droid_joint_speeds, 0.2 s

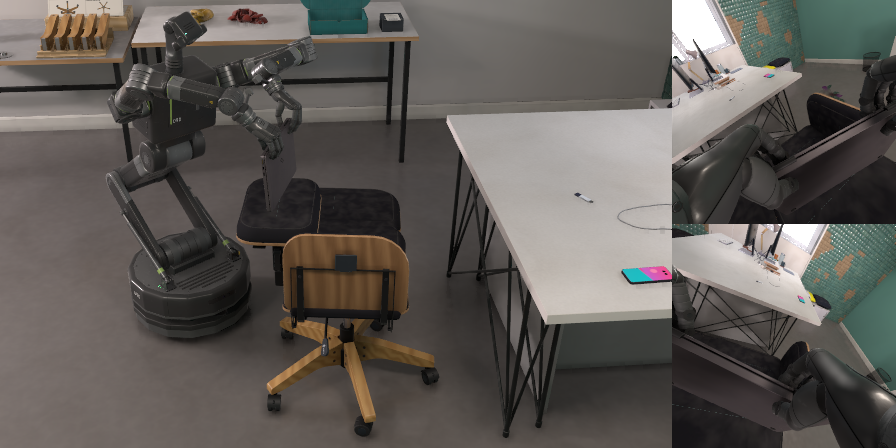R joints 137 11 -132 64 148 -42 1, 651 -6 1030, -5 18 -98, 85 53 5, 11, tips 13 29 125, 22 55 126, 4 57 125, -12 57 122, -27 57 110. L joints 128 41 -97 111 71 -83 107, 554 137 1031, 21 -27 -94, -86 -50 -5, 11, tips 17 -27 124, 21 -53 125, 7 -53 125, -12 -51 121, -27 -50 109. Torso joints 185. Base. Camera 2528 -1397 2197, -63 57 -53, 66 75 1

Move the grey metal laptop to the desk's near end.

[0.00, -0.02, 0.00, -0.01, 0.00, 0.00, 0.01, 1.00, 0.000, 0.000, 0.000, 0.000, 0.000, 0.000, 0.000, 0.000, 0.000, 0.000, 0.000, 0.000, 0.000, 0.000, 0.000, 0.00, 0.02, 0.00, 0.01, 0.00, 0.01, -0.01, 1.00, 0.000, 0.000, 0.000, 0.000, 0.000, 0.000, 0.001, 0.003, -0.008, 0.000, 0.000, 0.000, 0.009, 0.001, -0.004, 0.000, -0.002, 0.036, 0.03]
